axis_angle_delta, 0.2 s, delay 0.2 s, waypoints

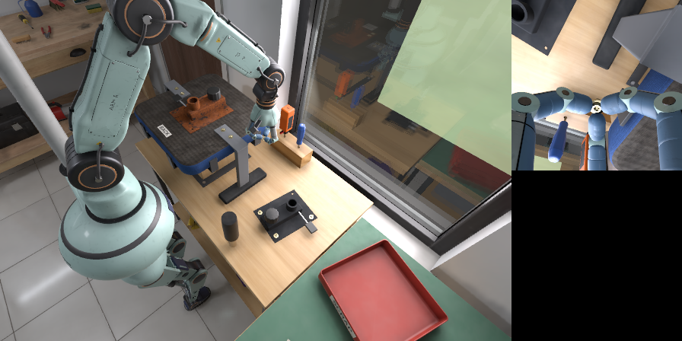R 467 -108 249, -1 1 -100, 9 100 1, 11, tips 0 -14 132, 12 7 131, -11 7 132. Base. Camera 12 -586 916, 40 46 -79, 75 -66 0

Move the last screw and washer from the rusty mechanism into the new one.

position: 2.4 -6.1 -7.5; rotation: -0.02 -0.06 1.00 10.3; gripper: 0.0; thumb: 0.0 0.4 -0.3; index: -0.4 -0.2 -0.2; middle: 0.4 -0.2 -0.2
base: 0.1 0.1 0.0
